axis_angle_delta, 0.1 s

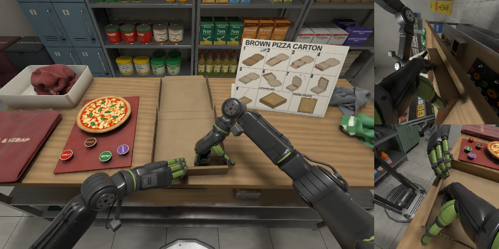R 379 -78 26, -45 -18 -87, -7 98 -17, 89, tips 17 -33 113, 11 100 125, 7 43 75, -10 40 66, -21 39 60. L 364 71 45, 73 -14 -67, 11 99 -9, 96, tips 15 14 121, 23 -106 124, 2 -107 125, -12 -107 122, -28 -105 102. Base. Head 0 49. Camera 97 2 577, 66 0 -75, 0 -100 0

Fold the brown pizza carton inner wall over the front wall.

right position: -0.3 0.0 -0.3; rotation: 0.03 0.49 0.87 1.4; gripper: 9.1; thumb: 0.0 -0.1 -0.1; index: 0.4 0.3 0.0; middle: 0.0 0.0 0.0; ring: 0.0 0.0 0.0; little: 0.0 0.0 0.1
left position: 0.5 0.1 -0.8; rotation: 0.73 0.08 0.68 2.2; gripper: 9.0; thumb: 0.0 0.0 0.0; index: -1.2 1.1 0.1; middle: 1.3 0.3 0.0; ring: 0.0 0.0 0.0; little: -0.1 0.0 0.0
base: 0.0 0.0 0.0
head: 0.1 -0.1
